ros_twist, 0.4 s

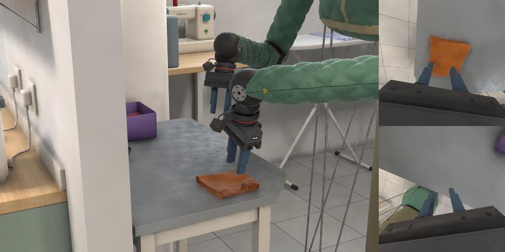R 480 -144 92, 19 19 -96, 71 -70 0, 35. L 576 265 74, 5 -24 -97, 17 -96 24, 41. Base. Camera 1019 1442 560, -25 -92 -30, -96 27 -2

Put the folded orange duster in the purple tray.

right_twist: {linear: {x: 0.000, y: 0.000, z: 0.000}, angular: {x: 0.00, y: 0.00, z: 0.00}}
right_gripper: {position: 0.035}
left_twist: {linear: {x: 0.011, y: -0.069, z: -0.025}, angular: {x: 0.29, y: 0.06, z: 0.00}}
left_gripper: {position: 0.048}
cmd_vel: {linear: {x: 0.000, y: 0.000}, angular: {z: 0.000}}
